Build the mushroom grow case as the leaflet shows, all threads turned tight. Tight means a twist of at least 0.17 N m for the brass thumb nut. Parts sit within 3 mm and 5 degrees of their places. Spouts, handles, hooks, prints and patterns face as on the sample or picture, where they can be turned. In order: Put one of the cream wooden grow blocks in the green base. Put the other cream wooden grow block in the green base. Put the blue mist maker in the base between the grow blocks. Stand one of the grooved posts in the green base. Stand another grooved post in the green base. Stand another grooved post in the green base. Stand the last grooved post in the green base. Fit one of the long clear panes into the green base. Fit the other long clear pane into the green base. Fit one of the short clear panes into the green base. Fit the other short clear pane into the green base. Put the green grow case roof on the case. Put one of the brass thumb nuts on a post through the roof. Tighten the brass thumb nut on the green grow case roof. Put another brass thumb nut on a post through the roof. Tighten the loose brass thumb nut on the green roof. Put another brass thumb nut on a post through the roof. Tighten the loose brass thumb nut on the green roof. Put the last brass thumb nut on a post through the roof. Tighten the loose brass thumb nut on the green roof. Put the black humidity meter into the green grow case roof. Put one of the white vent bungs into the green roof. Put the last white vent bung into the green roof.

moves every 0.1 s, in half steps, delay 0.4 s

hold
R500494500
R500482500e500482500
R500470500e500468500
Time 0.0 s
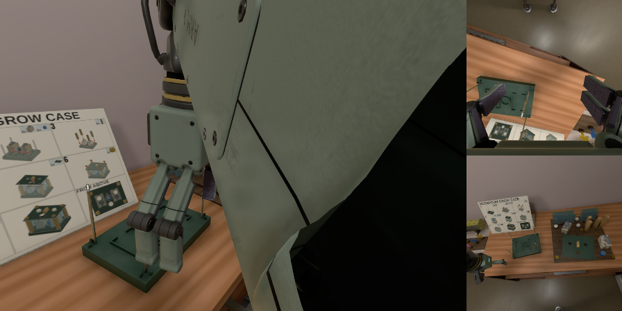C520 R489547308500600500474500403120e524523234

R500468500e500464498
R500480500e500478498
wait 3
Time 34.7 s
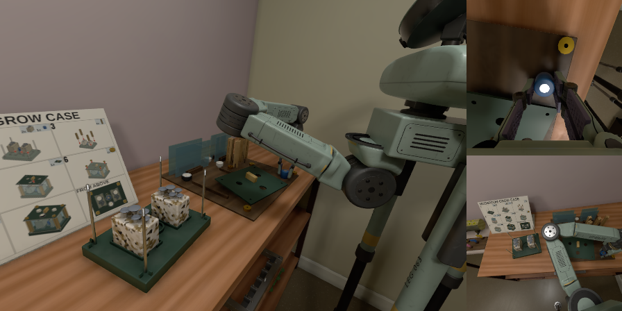C520 R563591465500600500591500458032e503526398

R445430455
R432438443e489504412
R425446437
R422454433
R422460433
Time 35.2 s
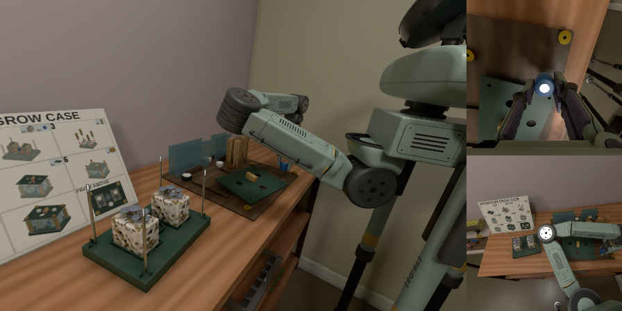C520 R559579462500600500591500458032e503522390

R420462434
R417464432e523490403
R420466434e529486408
R419464432e534486413
R419466432e538486420
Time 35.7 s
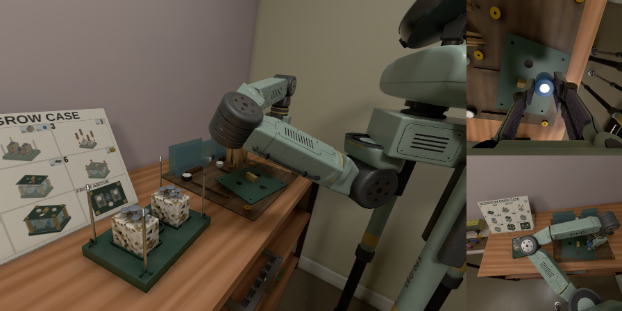C520 R537564443500600501591500458032e502526360

R421470429e545478425
R423472429e544482431
R420472427500498502500e538492442
R420476427e540486450
R420480424e537490455
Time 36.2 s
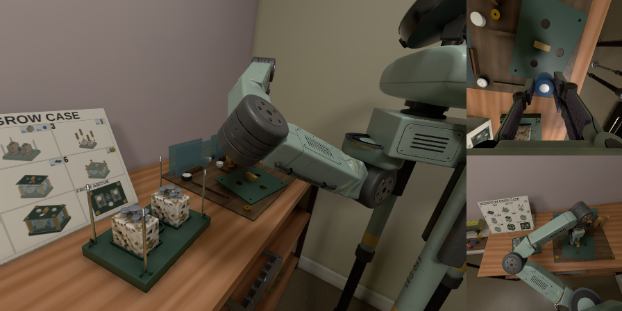C520 R518555426501600500591500458032e510523340

R425482422498500500500e527500465
R425488420e534490468
R423494419e532490470
R428498418
R432506417e521504475
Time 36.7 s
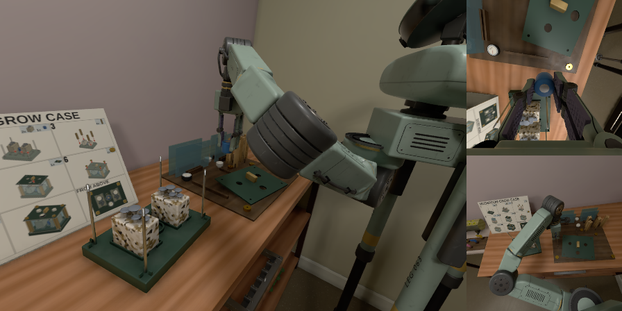C520 R495548404500600501591500458032e522520323

R432514413e527494476
R434522414e518504480
R437538420
R443556429
R455576444e508528480
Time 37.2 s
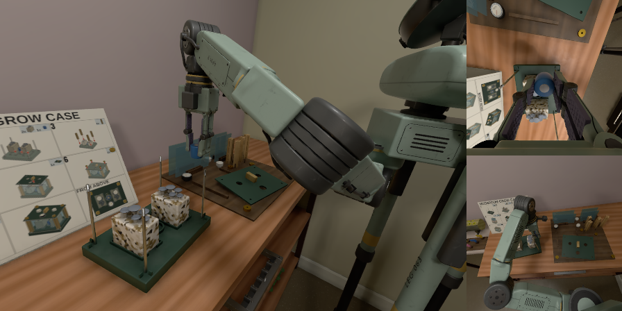C520 R477547383501600501591499458032e528520317

R469592462e512520481
R484596481e508528482
R495592497
R500570502
R500546502
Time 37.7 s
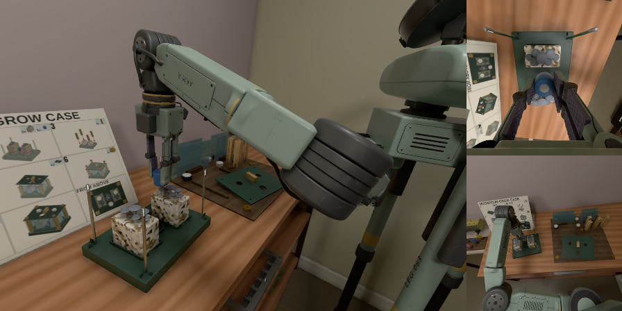C520 R462559362501600500591499458032e531525311

R500522500
hold
hold
hold
R500500502
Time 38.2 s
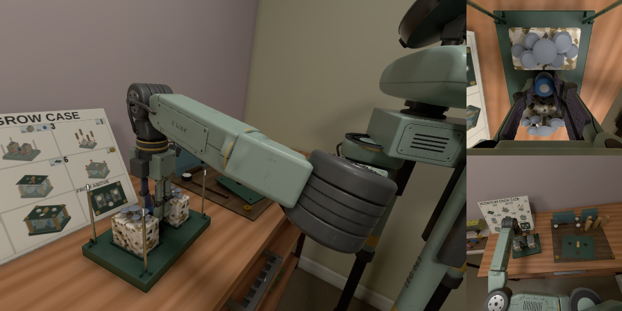C520 R460581360500600500591500458032e532533307

R500506502
R500510500
R502510500
R502510500
R500510500
R500510502
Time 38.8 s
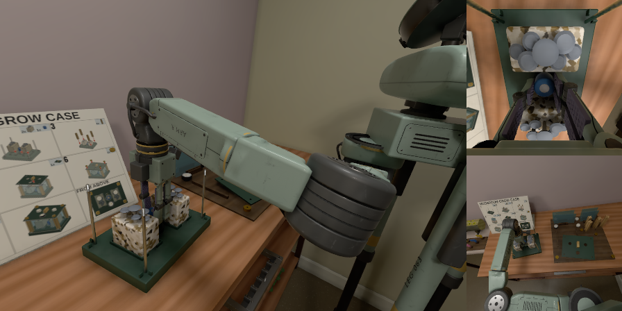C520 R460581360500600500591500458032e532533307

R500508502
R500508500
R500510500500498502500
R500510500
R500508500500500500500
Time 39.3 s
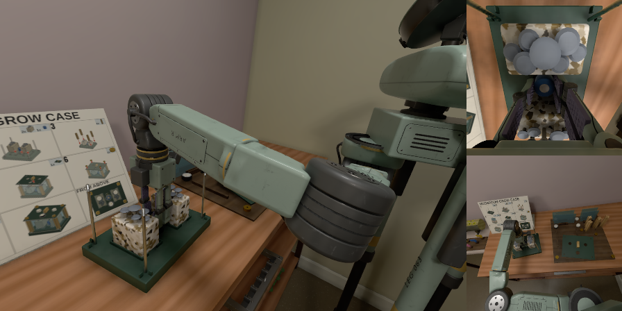C520 R460584360500600500591500458032e532535307

R500506500
hold
R500500500
hold
hold
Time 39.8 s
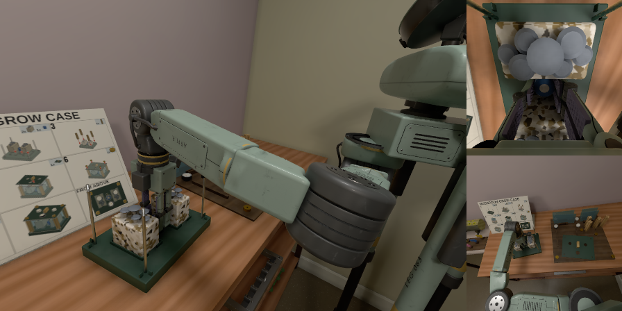C520 R460587360500600500591500459032e532536306

hold
hold
hold
R500500500500500500512
hold
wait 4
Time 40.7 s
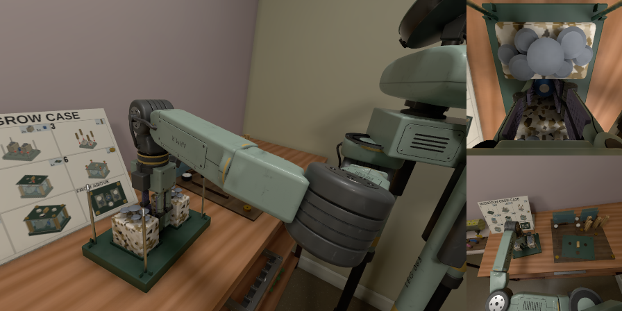C520 R460587360500600500591500459033e532536307

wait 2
R500482500
R500460500
R500434500
R500414502
R504402507
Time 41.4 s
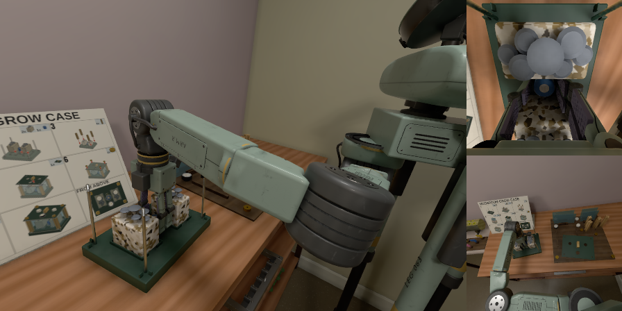C520 R460585360500600500591500459044e532535307

R508402519500500500491
R517416541500496500500
R526436564500492500500
R535456582500484500500
R541472593500476498500
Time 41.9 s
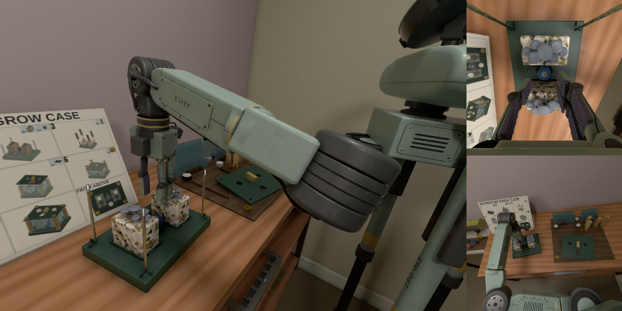C520 R460565361500600500591500459044e532527310

R542488599500468498500
R541496600500462500500
R538500598500460500500e472488541
R538500598502460500500e465498545
R537502602502458500500e456508551
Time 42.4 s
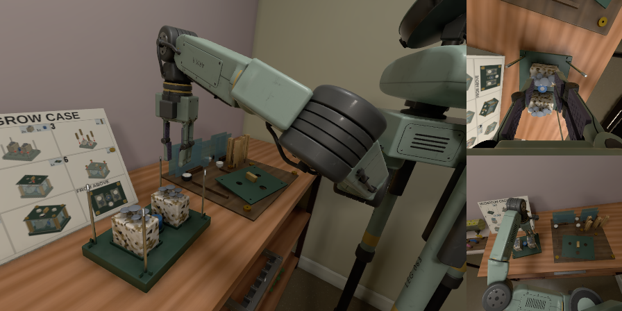C520 R469551381500600500596500473035e530516318

R537500602502458500500e458502559
R535500601500458500500e457506565
R535500603500456500500e461500572
R534500605502458500500e460506577
R531500602502458500500e468498579
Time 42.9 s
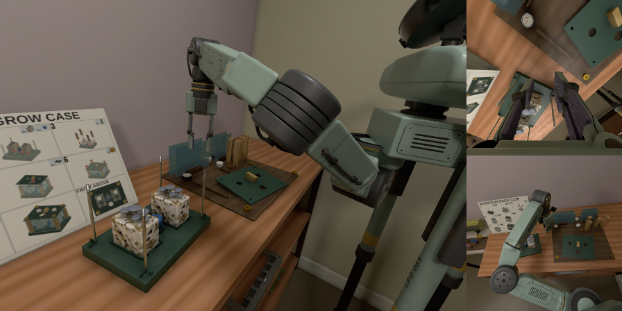C520 R479551409500600500600500510035e521512330

R530500600500458500500e473502582
R531500604500458502500e475504590
R531500604502458502500e485496589
R529500602502458500500e489500590
R531500604502458500500e489508599
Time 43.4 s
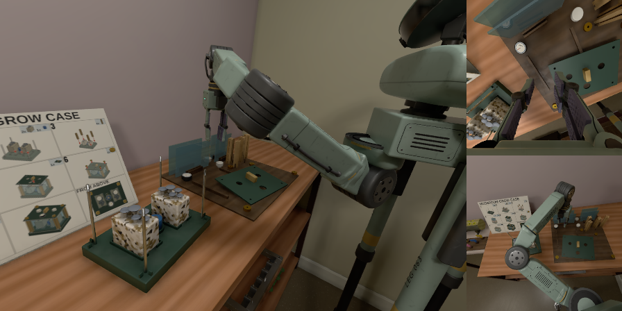C520 R489551439500600499586500551035e509513355

R529502604500462500500e497504599
R529506604500466502500
R528510600502474502500
R526522590502482502500
R521532577502490502500
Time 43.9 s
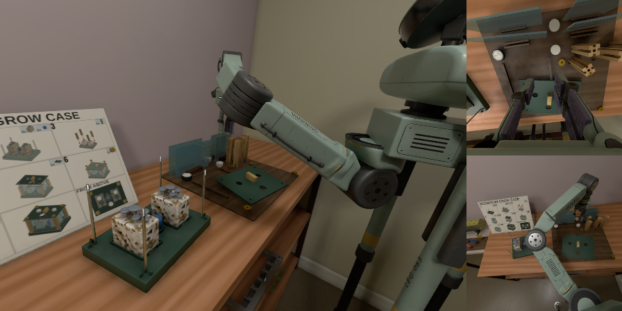C520 R496551465501600499563500577035e506513376

R512534546502496500500
R505532521
R499520506
hold
hold
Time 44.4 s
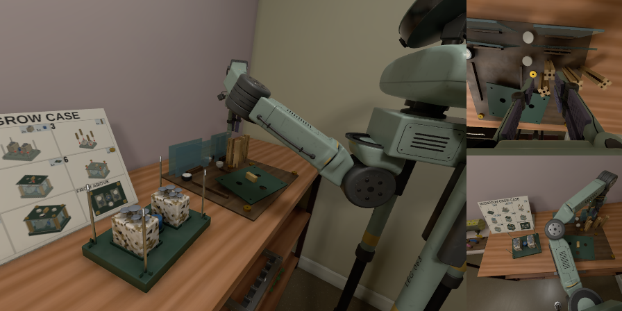C520 R503557489500600499548501588035e509514400

hold
R500518498
R500538498500500502500
R498558498
R498566500
R500568500
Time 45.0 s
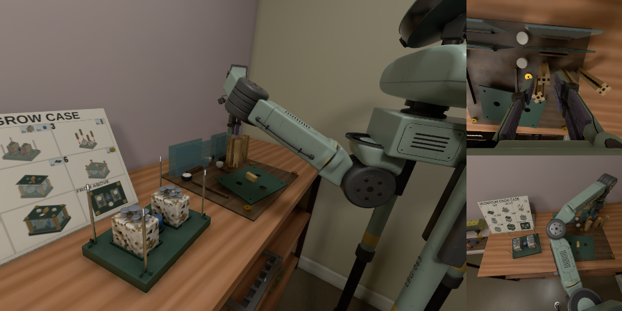C520 R503560490500600500548500588035e509516402

R500560500
R500548500
R500534500
R500518500
hold
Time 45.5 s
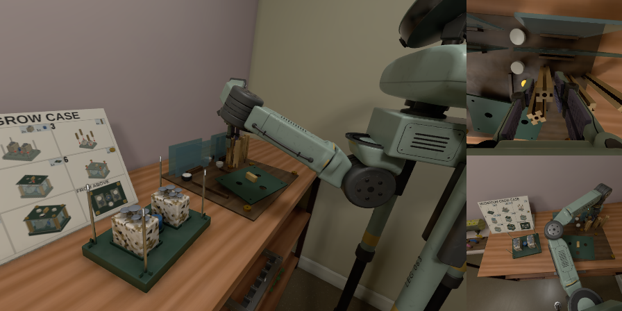C520 R503575490499600500548500588035e505522400

hold
R500498500500500500476
hold
hold
hold
hold
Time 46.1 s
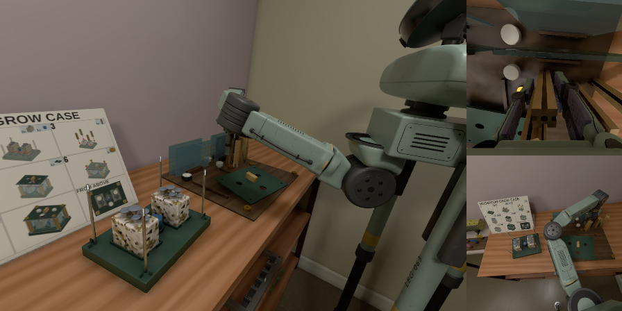C520 R503583490499600500548500588035e504525400

hold
hold
hold
hold
hold
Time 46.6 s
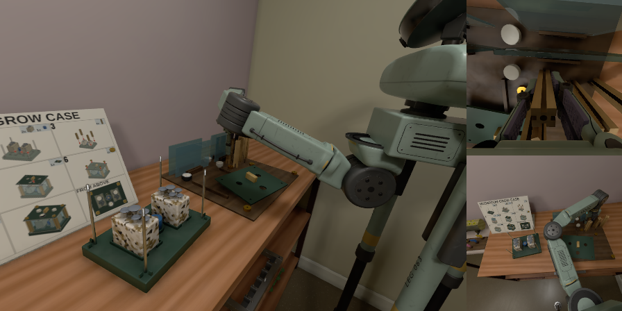C520 R503582490499600500548500588022e504525400

R500480500
R500458500
R502430500
R500412498
R492398493
R480398486
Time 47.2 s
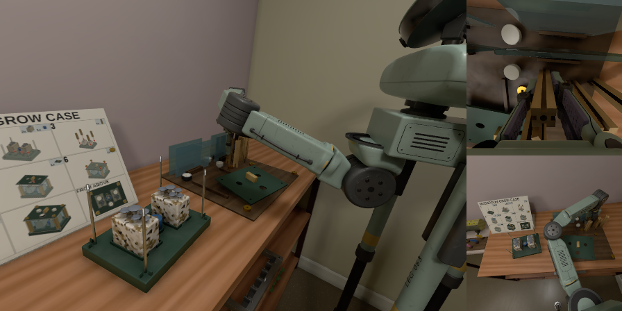C520 R503580490499600500548500588022e505523400

R462412469500496500500
R444426453500490500500
R429448440500484500500
R424464433500478500500
R430476423498472500500
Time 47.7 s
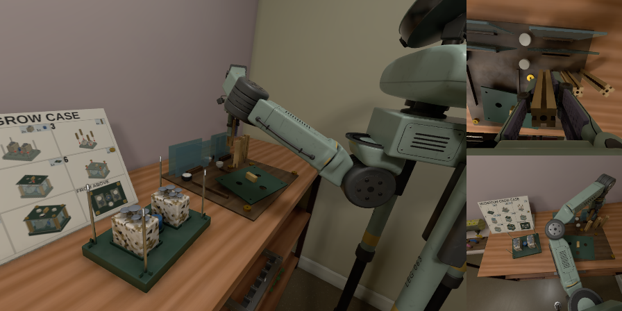C520 R501558489499600500548500588022e509515400

R436480414498466500500
R443482408500464500500
R448484405500462500500
R452486404498462500500
R454486402498460500500
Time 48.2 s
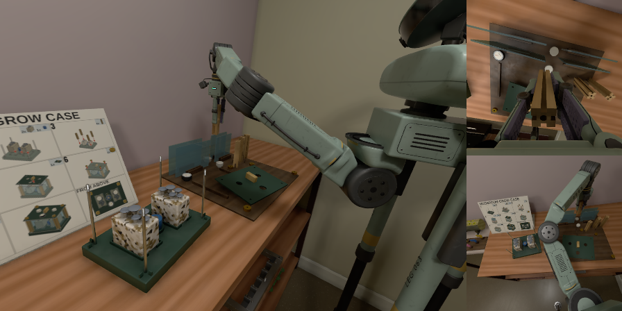C520 R483544472500600500532500595022e509510389

R458486403500462500500
R459486398500462500500e504510434
R459486398500462498500e499520441
R459488398500462498500e506512445
R461488398498460500500
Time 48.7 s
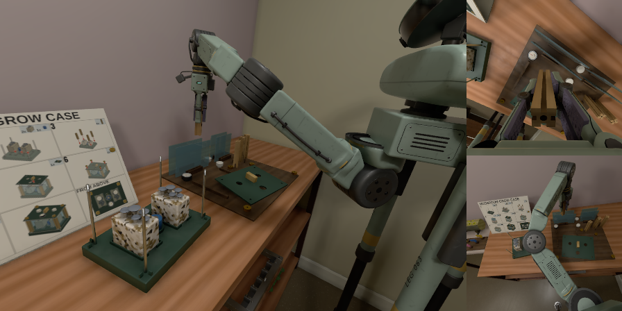C520 R469540446499600500497500600022e510506370

R463488400498462500500
R463488396498462500500
R463490398500462500500
R465488397500462500500
R465488399500462500500
